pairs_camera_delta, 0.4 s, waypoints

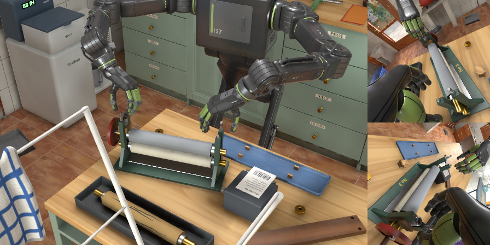R -188 -43 1435, -12 94 33, 97 19 -16, 38, tips 15 20 124, 21 74 125, 4 73 125, -13 74 122, -27 76 109. L 106 10 1332, -2 81 58, 98 14 -16, 60, tips 15 -9 125, 21 -86 126, 4 -83 126, -12 -85 122, -28 -87 109. Base. Camera 1011, 0 -81 -59

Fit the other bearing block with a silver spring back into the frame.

R: position x=+37 y=-31 z=-16 rotation rx=+7.1 ry=+4.8 rz=+0.0 grip=+8 thumb thumb_x=+0 thumb_y=-4 thumb_z=+0 index index_x=+0 index_y=+4 index_z=+0 middle middle_x=+0 middle_y=+5 middle_z=+0 ring ring_x=+0 ring_y=+5 ring_z=+0 little little_x=+0 little_y=+5 little_z=+0 | L: position x=-2 y=+77 z=+4 rotation rx=-3.1 ry=-14.0 rz=-9.3 grip=+8 thumb thumb_x=+0 thumb_y=+4 thumb_z=+0 index index_x=+0 index_y=-3 index_z=+0 middle middle_x=+0 middle_y=-6 middle_z=+0 ring ring_x=+0 ring_y=-5 ring_z=-1 little little_x=+1 little_y=-3 little_z=+0 | base forward=+0 left=+0 turn_left=+0.0
